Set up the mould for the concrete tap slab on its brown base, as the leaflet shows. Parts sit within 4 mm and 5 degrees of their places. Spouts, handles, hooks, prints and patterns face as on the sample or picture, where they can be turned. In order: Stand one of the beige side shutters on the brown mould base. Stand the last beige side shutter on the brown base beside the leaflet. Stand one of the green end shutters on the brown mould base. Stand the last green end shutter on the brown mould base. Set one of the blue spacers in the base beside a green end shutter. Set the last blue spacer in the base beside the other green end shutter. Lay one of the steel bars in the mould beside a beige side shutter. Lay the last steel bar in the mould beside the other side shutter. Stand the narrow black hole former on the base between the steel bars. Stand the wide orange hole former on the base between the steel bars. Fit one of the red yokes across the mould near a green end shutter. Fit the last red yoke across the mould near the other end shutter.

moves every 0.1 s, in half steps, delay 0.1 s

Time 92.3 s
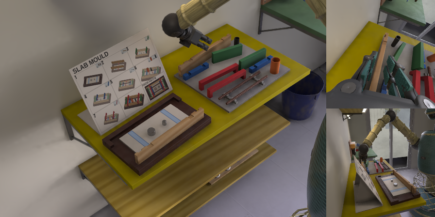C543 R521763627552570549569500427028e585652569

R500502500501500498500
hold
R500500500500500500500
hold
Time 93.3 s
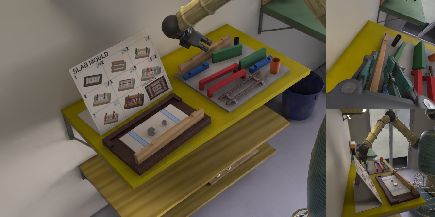C543 R521764627553569549569500427028e584653570

R506530500
R501544498
R500542500
R500532500501500498472
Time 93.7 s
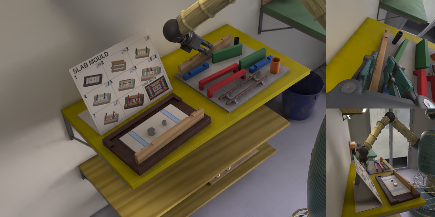C543 R522772627553569549569499427028e582657571

R500518500
R498508499
hold
hold
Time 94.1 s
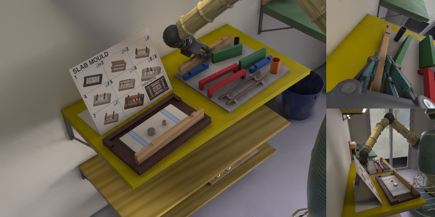C543 R522774627553568550569499427015e580658571

R498490499
R500470497
R502436491499494502500
R504410480499488502500
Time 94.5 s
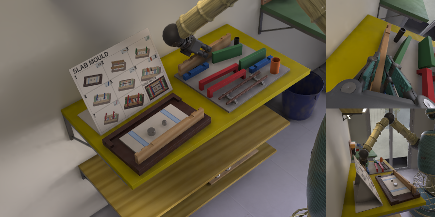C543 R522770627553569550569499428015e584654570

R507404464500480500500
R511412451500472500500
R510428443500466500500
R510442440500462500500
